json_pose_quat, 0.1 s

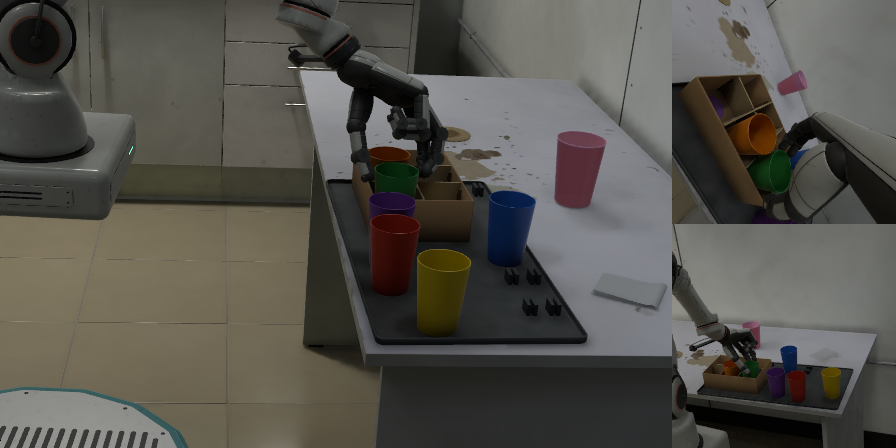R 621 74 117, 15 -42 -90, 94 34 0, 80, tips 21 16 177, 34 117 178, 9 117 178, -14 57 93, -30 55 84. Camera 452 -1637 739, 4 92 -39, 100 -2 6
{"arm": {"position": [0.621, 0.074, 0.117], "rotation": [0.188, 0.557, 0.798, -0.131], "gripper": 0.080, "thumb": [0.021, 0.016, 0.177], "index": [0.034, 0.117, 0.178], "middle": [0.009, 0.117, 0.178], "ring": [-0.014, 0.057, 0.093], "little": [-0.030, 0.055, 0.084]}}

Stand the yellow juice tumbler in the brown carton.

{"arm": {"position": [0.623, 0.061, 0.138], "rotation": [0.176, 0.556, 0.801, -0.138], "gripper": 0.084, "thumb": [0.021, 0.014, 0.177], "index": [0.034, 0.119, 0.178], "middle": [0.009, 0.119, 0.178]}}
